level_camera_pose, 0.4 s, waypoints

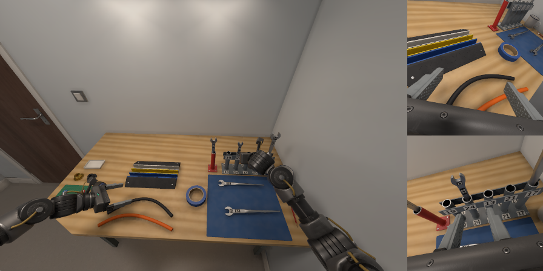R 226 571 521, 4 66 75, 100 0 -5, 42. L -376 655 362, 67 53 53, 66 -9 -74, 110. Base. Camera 788, 0 64 77, 100 0 0
R557643380504566575600500495042 L406664340567553553566491426110 B500500500

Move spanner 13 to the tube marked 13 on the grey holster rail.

R557642379504565575600500495042 L407663340566553553566491426110 B516500518
